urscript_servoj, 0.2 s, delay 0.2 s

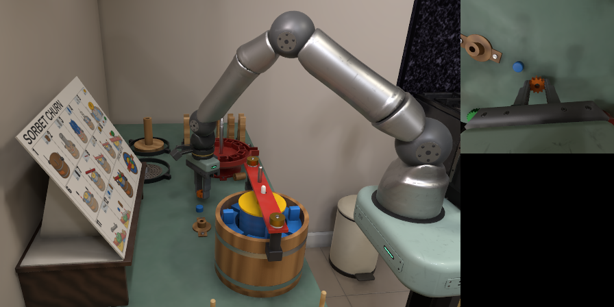R joints 21 50 -15 95 19 38 104, 514 -291 35, 0 0 -100, 50 -86 0, 29. Torso joints 534. Base. Camera 596 734 632, -14 -90 -41, -99 14 3
servoj([0.3676, 0.8739, -0.2580, 1.6500, 0.3311, 0.6586, 1.8137])
rq_move(188)
set_torso([0.534])
set_base([0.000, 0.000, 0.0000])

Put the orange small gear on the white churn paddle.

servoj([0.3132, 0.6692, -0.2834, 1.7297, 0.2566, 0.7736, 1.8433])
rq_move(211)
